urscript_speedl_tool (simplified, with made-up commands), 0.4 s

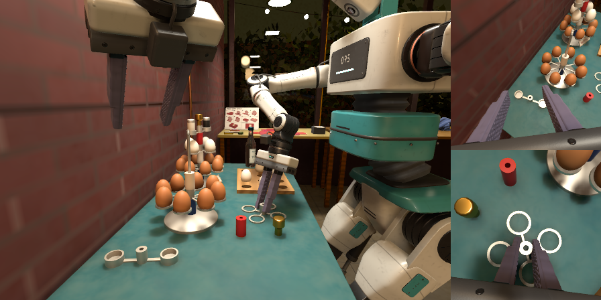R 112 317 662, -28 94 -20, -59 0 81, 21. L -123 23 351, -37 71 60, 85 0 53, 59. Base. Camera 339, 0 21 98, 100 1 0

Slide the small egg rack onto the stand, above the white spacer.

right: speedl(in_tool([0.022, 0.003, -0.050, 0.01, 0.00, -0.01]), a=5)
right: rq_move(255)
left: speedl(in_tool([0.000, 0.000, 0.000, 0.00, 0.00, 0.00]), a=5)
left: rq_move(137)
set_base([0.000, 0.000, 0.000])
